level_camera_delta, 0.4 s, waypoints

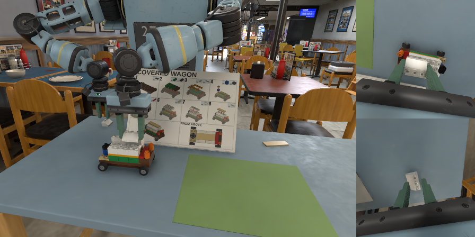R -329 353 898, 1 100 1, -99 1 14, 28. L -130 277 556, 0 100 0, -99 0 13, 47. Base. Camera 401, 1 37 93, 100 -2 0

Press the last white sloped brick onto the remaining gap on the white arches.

R500514496 L497516505501500501489 B500500500
